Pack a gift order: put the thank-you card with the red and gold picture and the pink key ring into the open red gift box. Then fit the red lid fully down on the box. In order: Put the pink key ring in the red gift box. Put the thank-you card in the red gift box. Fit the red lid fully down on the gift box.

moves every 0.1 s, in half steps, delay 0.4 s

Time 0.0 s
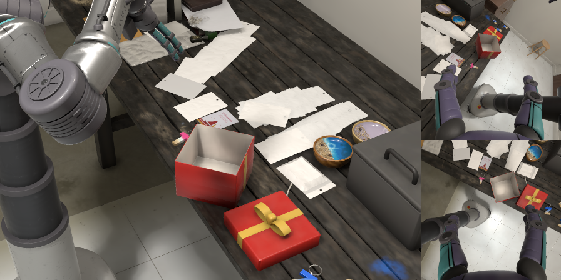C540 R476633472520590539585504448083t500450596i508549597m492549597e453614406 L457643553548559435441466426083t500550596i508451597m492451597e403573582

hold
R500504500 L500504500
R500516500e500516500 L500516500e500516500
R500530500e500532500 L500530500e499532497
R500542500e500544500 L500542500e500542500
R500552500e498548499 L500550500e504550506
R500546500e498544499 L500546500e502546505
R498538499e500538500 L500540500e500540500
R498538499e500540500 L498538499e500540500
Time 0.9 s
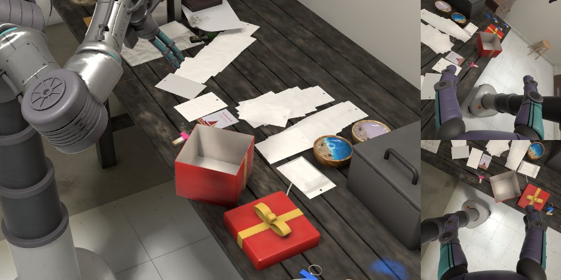C540 R477636472520590539585504448083t500450596i508549597m492549597e453618406 L457647553548559435441466426083t500550596i508451597m492451597e403577582

R500542500e500540500 L498540499e500540500
R500538500e500538500 L500538500e500540500
R500538500e500540500 L500538500e500540500
R500536500e502538501 L500536500e499536497
R500526500e504532502 L500528500e497530492
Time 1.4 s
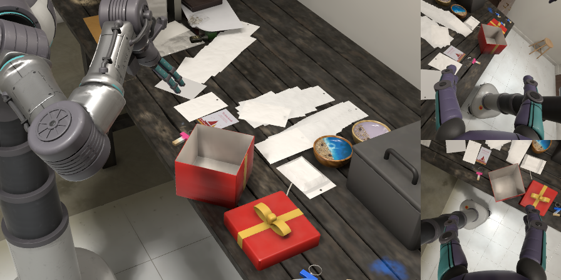C540 R476650472520590539585504448083t500450596i508549597m492549597e453630406 L457661553548559435441466426083t500550596i508451597m492451597e404590583

R500512500
hold
hold
hold
hold
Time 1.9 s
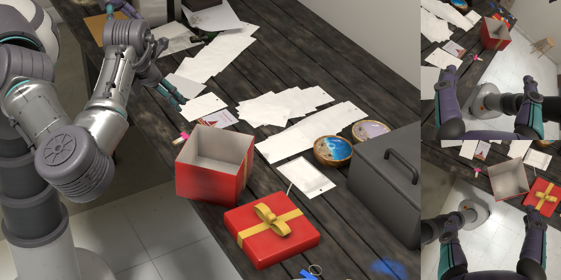C540 R477659472520590539585504448083t500450596i508549597m492549597e453640406 L457670553548559435442466426083t500550596i508451597m492451597e403600582

R503518523495504502500t500501500i500499500m500499500 Lt500499500i500502500m500502500
R507540551491508505500t500505500i500495500m500495500 Lt500495500i500505500m500505500
R506556570488512508500t500508500i500492500m500492500 Lt500492500i500508500m500508500
R505564580485514509500t500510500i500490500m500490500 Lt500490500i500510500m500510500
R507568587484516508500t500510500i500490500m500490500 Lt500489500i500510500m500510500
R508570590484516508500t500508500i500489500m500489500e575460642 Lt500491500i500511500m500511500
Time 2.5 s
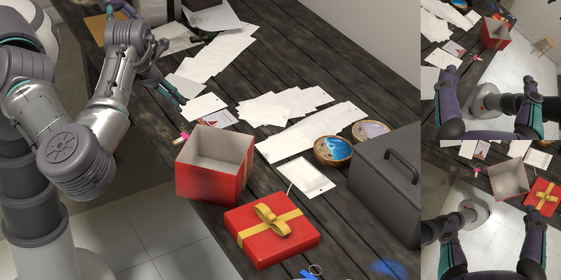C540 R477660473520590538585504448083t500450596i508549597m492549597e455638407 L457670553548559435441466426083t500550596i508451597m492451597e403600582

R508572590484514508500t500507500i500489500m500489500 Lt500493500i500511500m500511500
R509572588485514509500t500506500i500489500m500489500 Lt500495500i500511500m500511500
R508572586483516510500t500506500i500489500m500489500 Lt500495500i500506500m500506500
R508574579483516510500t500506500i500496500m500496500 Lt500494500i500505500m500505500
R508582560490510504500t500507500i500495500m500495500e506560589 Lt500493500i500504500m500504500
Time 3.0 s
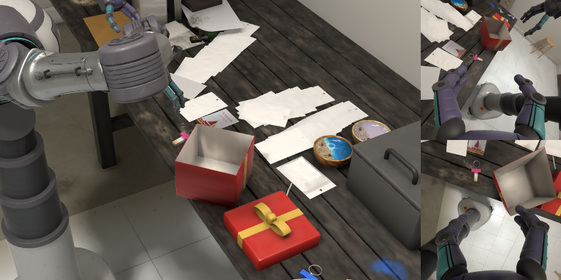C540 R479677494516596523577502437063t500462596i508537597m492537597e475617435 L457670553548559435441466426063t500537596i508463597m492463597e403600582

R507586540t500508500e502562557 Lt500500499
R507580520t500502499i500494499m500494499e501560535 Lt500486497i500514497m500514497
R508568508500500500500t500514496i500486496m500486496e499552523 Lt500498500i500501500m500501500
R506542502t500502500i500500499m500500499 Lt500493499i500503499m500503499
R502516501i500503501m500503501 Lt500502501i500494501m500494501
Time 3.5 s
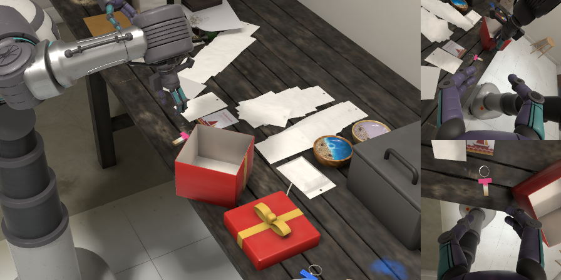C540 R481700518509599505567497426040t500472597i508523597m492523597e481627469 L457670553548559435441466426041t500528596i508476597m492476597e403600582

R501504498
Rt500499500
hold
Lt500501500
R500502500
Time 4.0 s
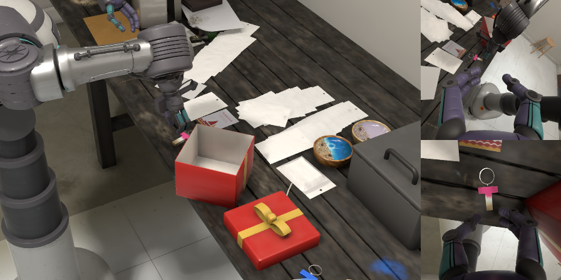C540 R483715521509599505567497426026t500480596i508517596m492517596e481638475 L457670553548559435441466426028t500521595i508481596m492481596e403600582

R503522503494502504500
R506542507490502509500
R505544509492502510500
R502534505492502508500
R502526501
R502520501
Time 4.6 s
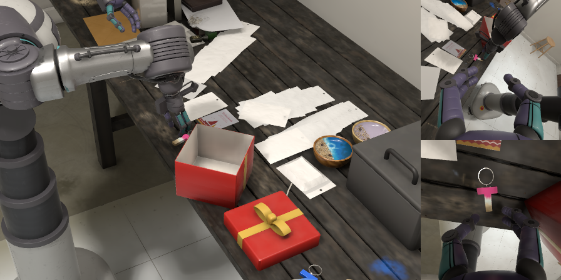C540 R483717521508600503567497426029t500479596i508520597m492520597e481640476 L457670553548559435441466426034t500523596i508478597m492478597e403600582

R500512500
Rt500499501
hold
Rt500498502i500501500m500501500
Rt500499502i500498500m500498500
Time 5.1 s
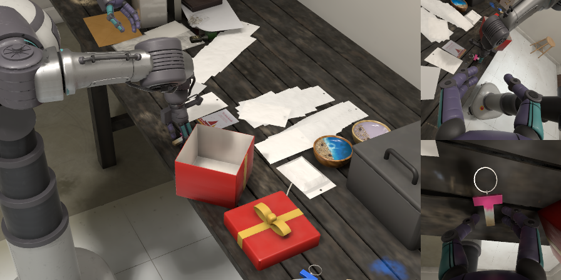C540 R484726522502600497566496425029t500480595i508520597m492520597e479648480 L457670553548559435441466426034t500523596i508478597m492478597e403600582

Rt500503501i500495500m500495500
Rt500504501
Ri500494500m500495500
Ri500494500m500494500
R503508497498500499500t500504501i500494500m500494500
Ri500494500m500494500
Rt500505500i500494500m500494500
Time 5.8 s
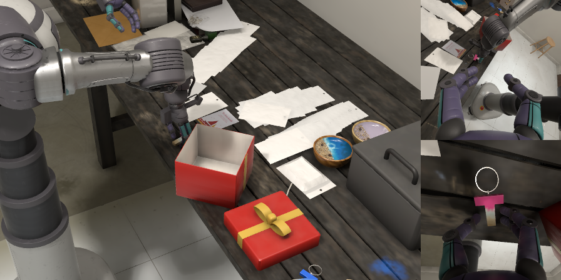C540 R484726522502600498566497425024t500481596i508517597m492517597e479648480 L457670553548559435441466426034t500523596i508478597m492478597e403600582

Rt500505500i500494500m500494500
Rt500506500i500494500m500494500
Ri500494500m500494500
hold
Rt500503499i500498499m500498499
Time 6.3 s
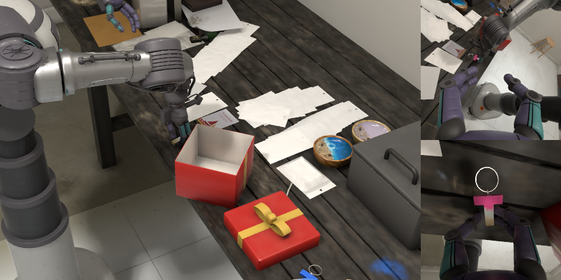C540 R484726522502600498566498425015t500482596i508509597m492509597e479648480 L457670553548559435441466426034t500523596i508478597m492478597e403600582

Rt500508497i500495497m500496497
Rt500513495i500492495m500493495
Rt500515495i500491496m500492496
R502506496
R502490496499500497500i500493497
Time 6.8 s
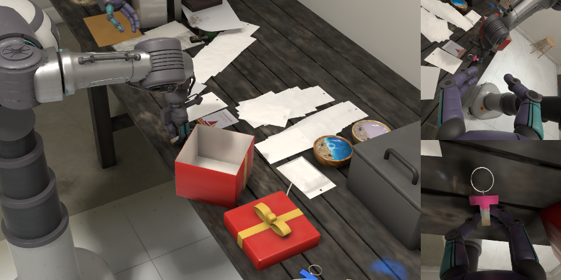C540 R484726522502600498566498425010t500482596i508504597m492503597e479648480 L457670553548559435441466426034t500523596i508478597m492478597e403600582

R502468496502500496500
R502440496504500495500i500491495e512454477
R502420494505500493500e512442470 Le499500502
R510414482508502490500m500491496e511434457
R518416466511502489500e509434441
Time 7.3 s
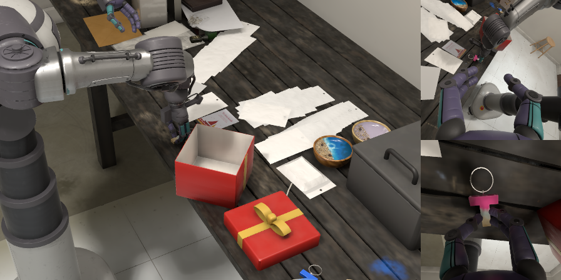C540 R484724522503600498566497425008t500484596i508503597m492503597e479647480 L457670553548559435441466426034t500523596i508478597m492478597e403600582

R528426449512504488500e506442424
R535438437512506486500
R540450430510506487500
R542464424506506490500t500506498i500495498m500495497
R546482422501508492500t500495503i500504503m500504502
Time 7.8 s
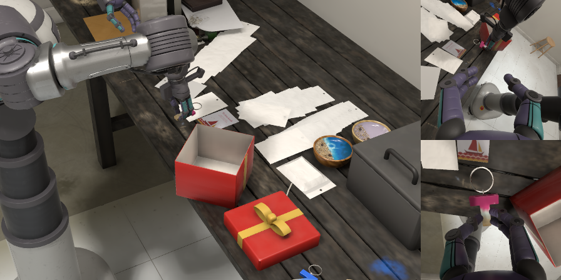C540 R486705518510599505565497424008t500484596i508503597m492503597e482631470 L457670553548559435441466426034t500523596i508478597m492478597e403600582

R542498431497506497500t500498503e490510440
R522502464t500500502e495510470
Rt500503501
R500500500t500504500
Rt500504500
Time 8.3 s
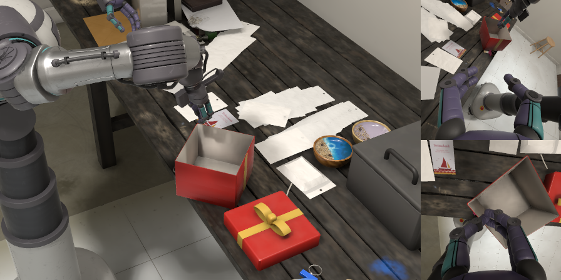C540 R499693496522597511560496420000t500491594i508498595m492498595e480623447 L457670553548559435441466426034t500523596i508478597m492478597e403600582

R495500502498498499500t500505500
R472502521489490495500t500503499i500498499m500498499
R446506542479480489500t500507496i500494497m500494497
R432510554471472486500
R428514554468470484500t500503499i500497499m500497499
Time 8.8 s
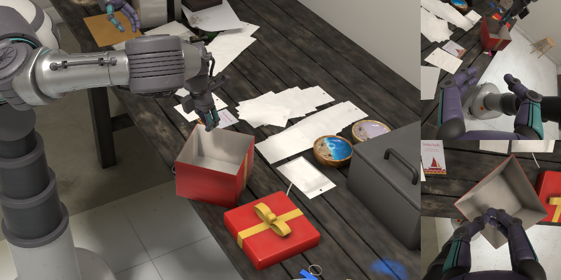C540 R501693494521597510559495420000t500494596i508501597m492501596e479624443 L457670553548559435441466426034t500523596i508478597m492478597e403600582

R436528545468470484500t500502499i500498499e492510612
R452546532469472485500e489530599
R476568510471474486500e491550579
R497586492477478488500e494562556
R511580483483484493500e498562530
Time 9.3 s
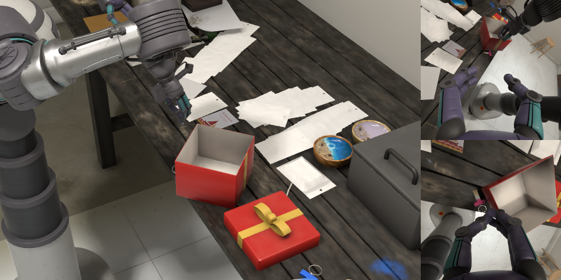C540 R485696505533594493573470439000t500496595i508500596m492500596e480620463 L457670553548559435441466426034t500523596i508478597m492478597e403600582

R520564482489490495500
R523550486
R522538488498498499500
R514526493
R505520498
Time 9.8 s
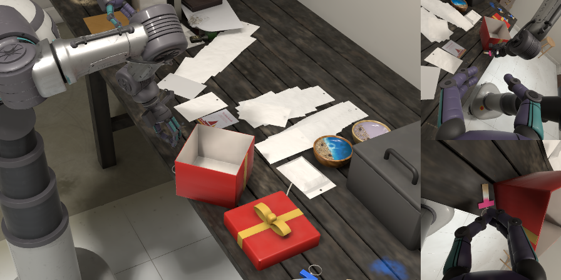C540 R483716505545587480579451464000t500496595i508500596m492500596e478634482 L457670553548559435441466426034t500523596i508478597m492478597e403600582

R500512506
R496502516
R492500525
R490500530
R488500534
